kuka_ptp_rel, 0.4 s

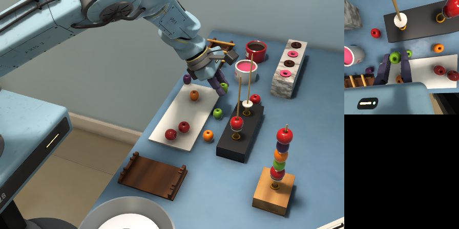R joints -25 60 42 98 -115 64 -77, 502 426 88, 55 2 -83, 3 -100 0, 23. Torso joints 531. Camera 739 -334 740, -33 66 -68, 91 40 -5

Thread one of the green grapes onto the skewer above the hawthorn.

PTP_REL {A1 10.52, A2 -10.70, A3 5.49, A4 8.91, A5 4.40, A6 -4.64, A7 -6.90}
GRIP(22.7)
